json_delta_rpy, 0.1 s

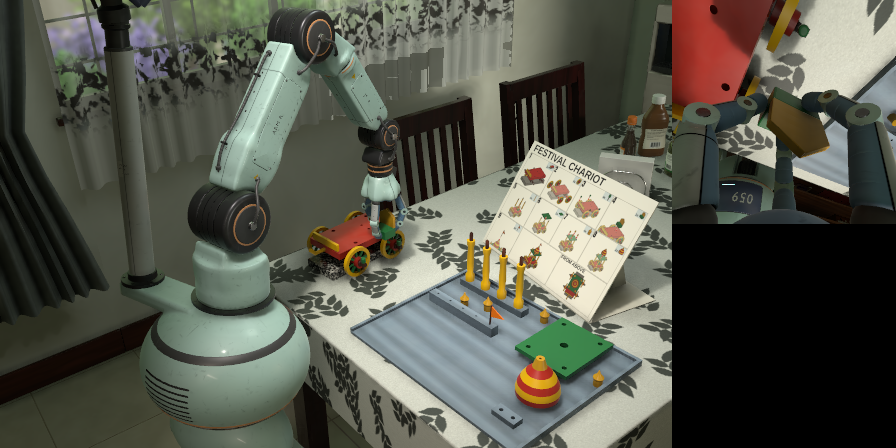R 433 -53 134, 0 0 -100, -29 -96 0, 38, tips 0 -26 146, 24 14 146, -24 14 147. Base. Camera -853 -871 961, 71 53 -47, 57 -82 -6

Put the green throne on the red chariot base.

{"arm": {"position": {"x": 14.3, "y": 20.1, "z": 1.4}, "grip": 0.17}}
